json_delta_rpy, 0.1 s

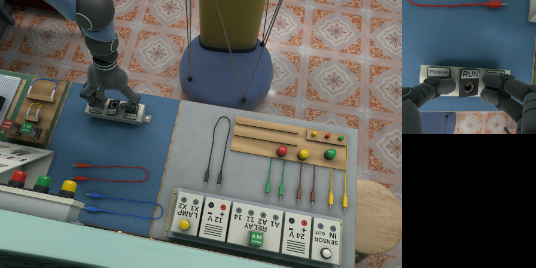R 617 -351 64, 21 -13 -97, -9 -99 11, 41, tips 0 -33 160, 15 30 160, -15 31 160. Base. Camera 1008 -26 949, -34 -5 -94, -9 100 -2

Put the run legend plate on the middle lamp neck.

{"arm": {"position": {"x": -0.1, "y": 0.0, "z": 1.5}, "grip": 0.26}}
